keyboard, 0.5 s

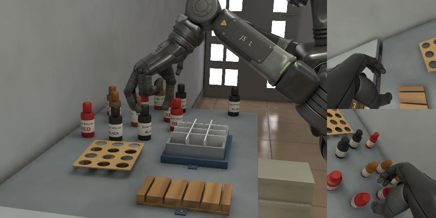R 26 262 1467, 1 100 0, -95 0 -31, 44, tips 15 17 124, 23 76 125, 6 76 125, -10 40 66, -21 39 60. L -21 227 869, 0 100 0, 97 0 23, 44, tips 15 -17 124, 24 -77 126, 6 -77 125, -10 -40 66, -21 -39 59. Base. Camera 1243, 1 26 97, 100 -2 0

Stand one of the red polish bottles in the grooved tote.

R> d1 f30 L> d1 f29 x1
